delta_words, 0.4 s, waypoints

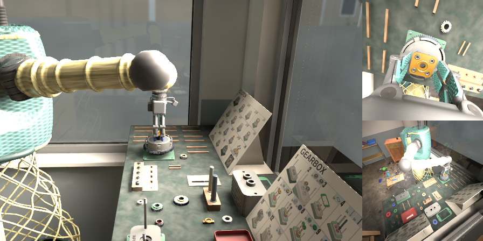R -86 523 1337, 0 100 -1, 8 -1 -100, 64. Base. Camera 640, 1 33 94, 100 -3 0

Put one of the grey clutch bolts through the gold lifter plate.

R left 8 up 18 near 19 close 42
